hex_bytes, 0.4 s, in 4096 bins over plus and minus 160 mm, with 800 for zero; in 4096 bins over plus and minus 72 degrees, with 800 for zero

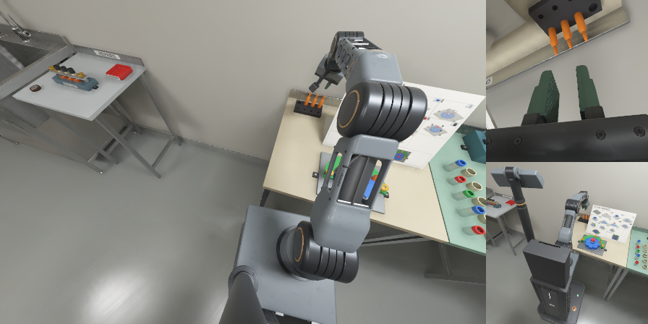R 337 426 625, 16 90 41, -82 -11 56, 24. Base. Head 12 60. Camera 638, 0 87 50, 100 0 0

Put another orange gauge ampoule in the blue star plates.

6B09BBBB683C73673FBF9800800800800800
